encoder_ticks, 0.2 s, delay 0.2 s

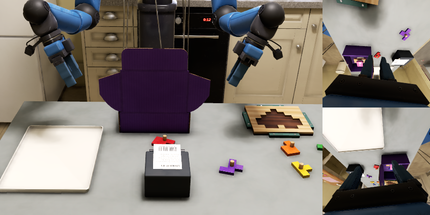R joints 17 19 97 30 -111 -97, 549 -248 200, 16 43 -89, -98 0 -18, 87. L joints 17 19 97 30 -111 -97, 548 248 198, 16 -44 -88, 98 0 17, 24. Torso joints 783. Base. Camera 1677 25 737, -87 0 -49, -1 100 1
2237,2260,3148,2385,787,942,87,2237,2258,3147,2388,788,944,24,783,0,0,2048

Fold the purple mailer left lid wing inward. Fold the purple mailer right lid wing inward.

2183,2245,3170,2379,804,991,47,2189,2243,3169,2382,803,988,24,783,0,0,2048
